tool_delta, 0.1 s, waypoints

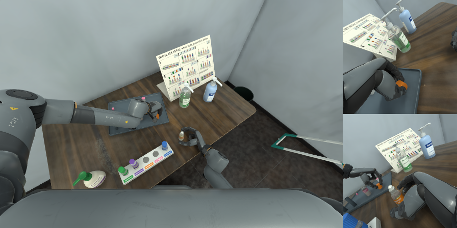R 62 687 300, -89 40 24, 26 -1 97, 55, tips 17 11 124, 27 82 124, 6 82 124, -13 40 67. L -84 679 431, 0 100 0, -51 0 -86, 14, tips 17 -31 123, 25 -59 124, 6 -63 125, -14 -42 56. Base. Head 0 57. Camera 726, 0 84 55, 100 0 0

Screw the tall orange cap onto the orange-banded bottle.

R500500500500500500501t500500500i500500500m500500500r500500500 L503501491500500499486t503475491i499511496m500513495r500499500 B500500500 E496497
